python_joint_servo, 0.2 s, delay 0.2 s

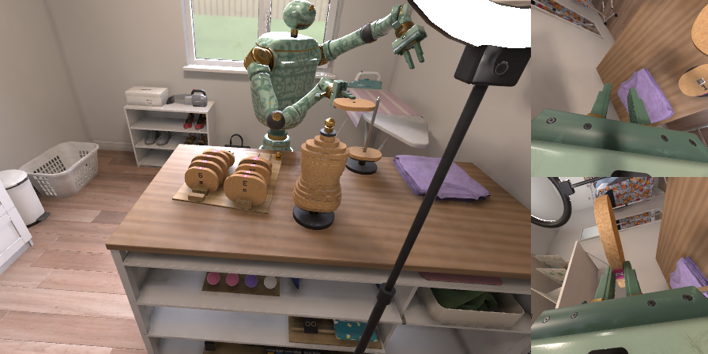R joints 50 15 -61 120 0 -125 13, 538 -113 1121, 94 -33 -1, -1 0 -100, 16. L joints 124 8 -97 52 115 -73 148, 697 19 1286, 66 -27 -70, -71 7 -70, 29. Torso joints 332. Base. Camera 1149 -1144 1443, -62 57 -53, 66 75 5
right.servo_j([0.869, 0.258, -1.058, 2.095, 0.005, -2.178, 0.229])
right.gripper.move(0.016)
left.servo_j([2.171, 0.133, -1.696, 0.907, 2.007, -1.269, 2.576])
left.gripper.move(0.029)
torso.move(0.332)
base.move(0.000, 0.000, 0.000)

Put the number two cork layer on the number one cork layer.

right.servo_j([1.032, -0.040, -1.024, 1.817, 0.010, -2.264, 0.196])
right.gripper.move(0.000)
left.servo_j([2.170, 0.132, -1.696, 0.907, 2.007, -1.268, 2.576])
